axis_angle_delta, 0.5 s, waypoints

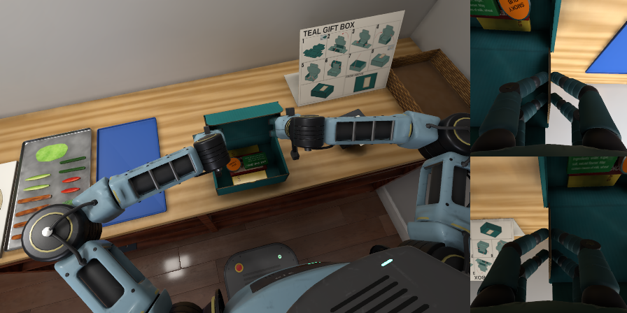R 526 -117 1065, 61 -3 -79, 5 100 0, 0, tips 19 -6 131, 19 10 131, -19 9 131, -19 -7 131. L 530 115 1063, 61 1 -79, -2 100 0, 0, tips 19 9 130, 19 -7 131, -19 -8 131, -19 8 131. Base. Camera 171 106 1681, 41 -8 -91, -24 -97 -2

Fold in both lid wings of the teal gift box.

right position: -0.1 0.1 0.0; gripper: 5.7; thumb: 0.0 -3.7 -0.3; index: 0.0 2.3 0.0; middle: 0.0 2.4 0.0; ring: 0.0 -2.8 0.0
left position: 0.0 0.0 0.1; rotation: 0.83 -0.49 -0.26 0.1; gripper: 6.0; thumb: 0.0 3.6 -0.1; index: 0.0 -2.6 0.0; middle: 0.0 -2.5 0.0; ring: 0.0 2.7 0.0
base: 0.0 0.0 0.0
